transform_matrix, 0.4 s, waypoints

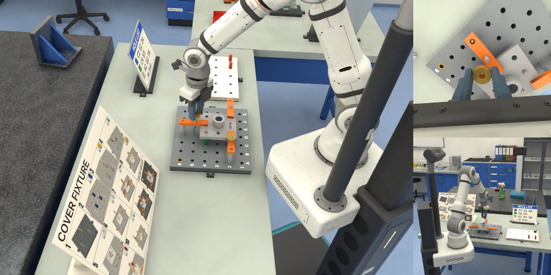R 364 352 981, -1 0 -100, 45 -89 0, 29. Base. Camera -497 772 1816, 63 -34 -70, -44 -90 4
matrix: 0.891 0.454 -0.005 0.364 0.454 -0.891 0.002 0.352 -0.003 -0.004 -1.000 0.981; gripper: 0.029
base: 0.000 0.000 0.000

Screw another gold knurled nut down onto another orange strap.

matrix: 0.820 0.572 0.003 0.379 0.572 -0.820 0.002 0.349 0.003 0.000 -1.000 0.968; gripper: 0.019
